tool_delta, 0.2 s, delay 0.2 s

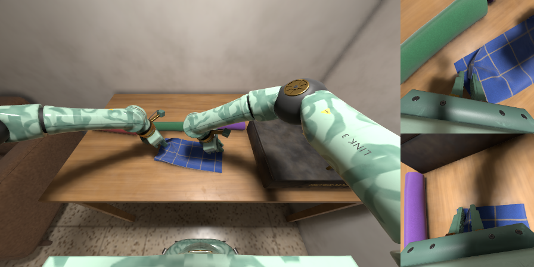R 93 506 342, 54 84 12, 0 14 -99, 16. L -171 507 369, 26 94 21, 61 1 -79, 16. Base. Head 0 50. Camera 530, 0 77 64, 100 0 0

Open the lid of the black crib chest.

R505486503500500500510 L509486501500500500510 B500500500 E499500
